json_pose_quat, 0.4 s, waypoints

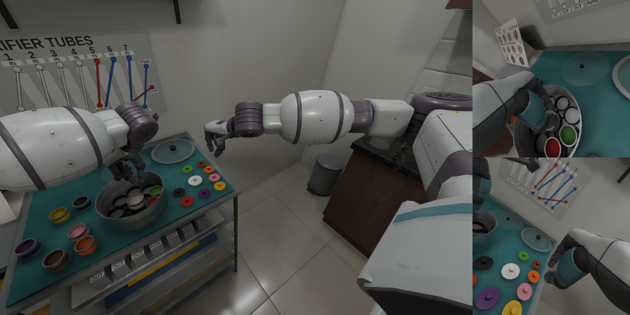R 692 -360 1000, 24 0 -97, 97 -2 24, 3, tips 21 41 153, 24 75 155, 8 54 93. L 770 -79 965, -5 -10 -99, -65 -75 10, 3, tips 21 -41 153, 24 -75 155, 9 -54 90. Base. Camera 196 -56 1420, 60 -50 -62, -64 -77 0
{"right": {"position": [0.692, -0.360, 1.000], "rotation": [0.085, 0.709, 0.695, 0.086], "gripper": 0.003, "thumb": [0.021, 0.041, 0.153], "index": [0.024, 0.075, 0.155], "middle": [0.008, 0.054, 0.093]}, "left": {"position": [0.770, -0.079, 0.965], "rotation": [0.053, 0.936, -0.349, -0.005], "gripper": 0.003, "thumb": [0.021, -0.041, 0.153], "index": [0.024, -0.075, 0.155], "middle": [0.009, -0.054, 0.090]}, "base": [0.000, 0.000, 0.000]}

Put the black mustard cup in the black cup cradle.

{"right": {"position": [0.693, -0.359, 1.000], "gripper": 0.002, "thumb": [0.022, 0.041, 0.153], "index": [0.024, 0.076, 0.155], "middle": [0.008, 0.054, 0.092]}, "left": {"position": [0.849, 0.061, 0.982], "rotation": [0.052, 0.936, -0.348, -0.013], "index": [0.024, -0.076, 0.155], "middle": [0.009, -0.054, 0.093]}}
